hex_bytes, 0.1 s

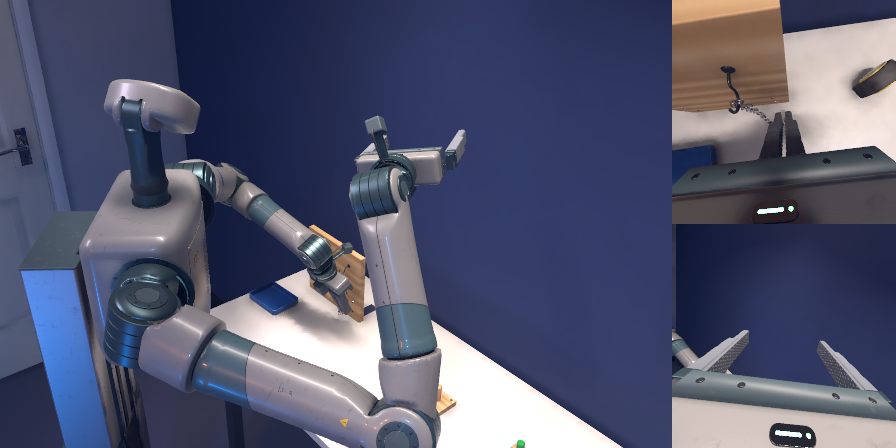R 154 457 1103, 34 7 94, 92 -21 -32, 128. L 37 1169 1576, 32 91 28, 66 0 -75, 6. Camera 1237, 0 49 87, 100 -1 0

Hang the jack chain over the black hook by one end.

800800800800800800000800800800800800800FF6
